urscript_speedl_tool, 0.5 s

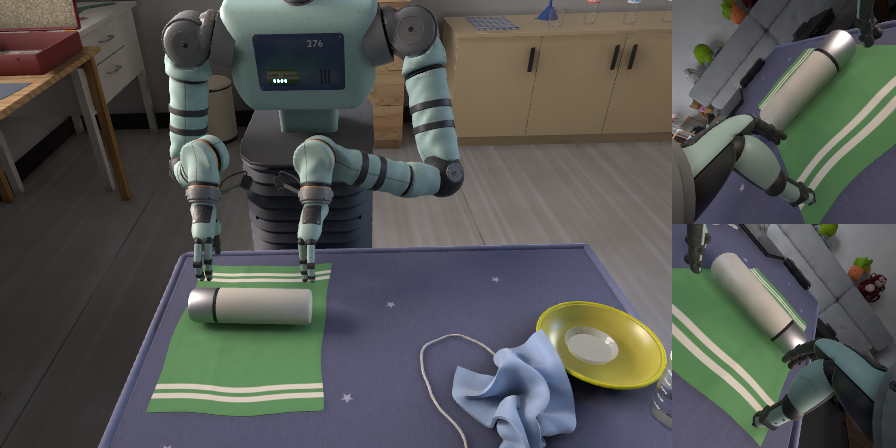R -256 602 819, 0 100 -2, -5 -2 -100, 73, tips 13 -3 104, 18 82 105, 3 82 105. L -67 603 810, 0 100 -3, 5 3 100, 72, tips 12 4 104, 17 -80 107, 4 -82 105. Base. Camera 1317, -1 54 84, 100 3 0

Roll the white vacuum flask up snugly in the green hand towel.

speedl(in_tool([-0.004, 0.003, 0.045, 0.00, 0.01, -0.03]), a=5) # right
rq_move(26) # right
set_thumb([0.000, 0.000, 0.000]) # right
set_index([0.000, 0.000, 0.000]) # right
set_middle([0.000, 0.000, 0.000]) # right
speedl(in_tool([0.005, 0.007, 0.042, -0.02, -0.01, -0.03]), a=5) # left
rq_move(26) # left
set_thumb([0.000, 0.000, 0.000]) # left
set_index([0.000, 0.000, 0.000]) # left
set_middle([0.000, 0.000, 0.000]) # left
set_base([0.000, 0.000, 0.000])
